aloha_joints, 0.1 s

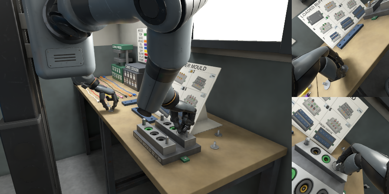R joints 60 85 -116 136 -16 -48 112, 403 -185 74, 7 4 -100, 98 18 8, 0, tips 17 38 124, 24 56 125, 6 50 123, -14 43 56. L joints -51 97 -30 129 -67 -32 134, 231 288 23, 9 -5 -99, -98 18 -10, 16, tips 17 -30 123, 25 -63 124, 6 -63 125, -13 -40 67. Torso joints 710. Base. Camera 55 -765 409, 33 89 -30, 94 -35 -3
[-0.885, 1.684, -0.532, 2.249, -1.171, -0.564, 2.347, 0.17, 0.017, -0.030, 0.123, 0.025, -0.063, 0.124, 0.006, -0.063, 0.125, -0.013, -0.040, 0.067, 1.043, 1.488, -2.032, 2.374, -0.277, -0.833, 1.954, 0.00, 0.017, 0.038, 0.124, 0.024, 0.056, 0.125, 0.006, 0.050, 0.123, -0.014, 0.043, 0.056, 0.710, 0.000, 0.000, 0.000]

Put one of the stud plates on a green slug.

[-0.882, 1.682, -0.532, 2.247, -1.171, -0.561, 2.347, 0.09, 0.017, -0.034, 0.123, 0.025, -0.060, 0.124, 0.006, -0.058, 0.124, -0.013, -0.040, 0.066, 1.041, 1.485, -2.031, 2.370, -0.278, -0.832, 1.956, 0.00, 0.017, 0.038, 0.124, 0.024, 0.057, 0.125, 0.006, 0.051, 0.123, -0.013, 0.043, 0.056, 0.710, 0.000, 0.000, 0.000]
